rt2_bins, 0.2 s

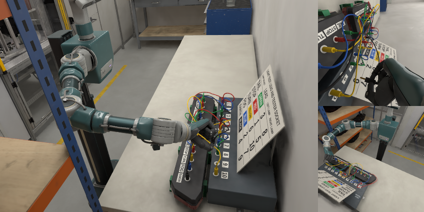R 692 -369 184, 78 -2 -63, 7 100 7, 0, tips 17 36 105, 19 57 107, 6 45 63, -10 43 56, -22 42 51. Base. Camera 731 -1020 788, -28 79 -55, 96 27 -10

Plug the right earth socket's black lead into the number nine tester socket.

0 128 128 128 128 128 128 255 128 121 133 126 134 133 128 128 127 128 128 127 128 128 128 128 128 128
